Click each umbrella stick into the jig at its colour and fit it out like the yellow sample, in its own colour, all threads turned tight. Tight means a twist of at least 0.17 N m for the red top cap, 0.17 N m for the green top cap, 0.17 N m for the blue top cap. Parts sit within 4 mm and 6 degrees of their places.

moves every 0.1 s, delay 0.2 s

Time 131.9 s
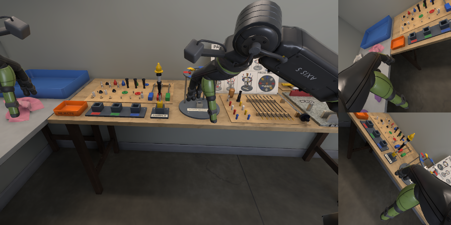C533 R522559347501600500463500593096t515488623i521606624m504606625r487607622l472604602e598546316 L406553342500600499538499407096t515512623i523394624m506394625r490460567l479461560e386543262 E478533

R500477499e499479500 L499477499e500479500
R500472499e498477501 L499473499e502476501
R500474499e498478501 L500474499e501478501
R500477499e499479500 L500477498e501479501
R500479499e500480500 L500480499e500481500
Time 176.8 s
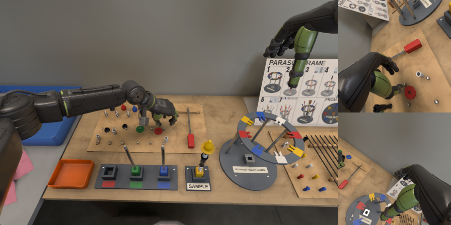C549 R563554333501600500499500600096t515488623i521606624m504606625r487607622l472604602e622541275 L497641357498600507402499479032t515477624i523430625m506429625r490460565l479461559e416572308 E500549

L541506480489512499500
L527508485492509500500
L511509493496505500500
L502507497498502500500
hold
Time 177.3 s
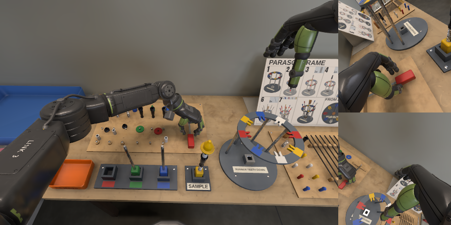C549 R563554333501600500499500600096t515488623i521606624m504606625r487607622l472604602e622541275 L520644347499599485400499499032t515477624i523430625m506429625r490460565l479461559e439579312 E500549

L499499499
hold
Li500499500
L500504499t500494499i500502500m500503499
L500509499t500498500m500502500
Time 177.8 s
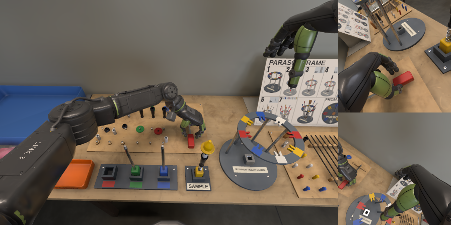C549 R563554333501600500499500600096t515488623i521606624m504606625r487607622l472604602e622541275 L521646346499599483400499501032t515477624i523430625m506429625r490460565l479461559e442581311 E500549

L499511498500499499500t500492499i500503500m500503500r500500499l500500499
L499510498t500502500i500499500m500499500r500500501l500500501
L499509499t500494499i500503499m500503499r500500499l500500499
L500508499t500503501i500504500m500504500r500500501l500500501
L500504499500499500500t500503501i500503501m500503501
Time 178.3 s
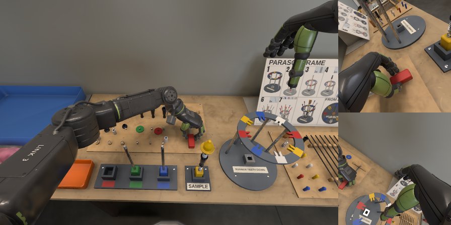C549 R563554333501600500499500600096t515488623i521606624m504606625r487607622l472604602e622541275 L521651346500599483400500500025t515472624i523432625m506432625r491460565l479461559e443584310 E500549

Lt500497499i500499500m500499500
Lt501485496i499503498m500502498r499500498l501500498
Lt502478493i499507497m500507496r500500497
L499498499500501500500t502480494i499510497m499510496r500500497l501500497
L499498499i499512497m499511496r500500497l501500497
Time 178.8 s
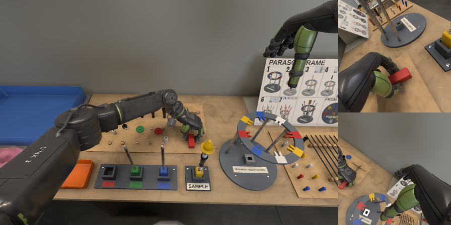C549 R563554333501600500499500600096t515488623i521606624m504606625r487607622l472604602e622541275 L522653346500598483400500499023t515471623i523433625m506433625r490460566l479461559e444585310 E500549

Lr500500497
Lr500500497l500500498
Lt502480494r500500497l500500498
hold
Lm500510497r500499497l500499498
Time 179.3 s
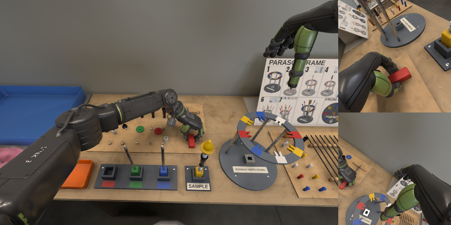C549 R563554333501600500499500600096t515488623i521606624m504606625r487607622l472604602e622541275 L522653346499598482400500500020t515470623i523434625m506434624r490460561l479461555e444585310 E500549

L499498498
hold
Lt501480493r499499499l500499499
hold
hold
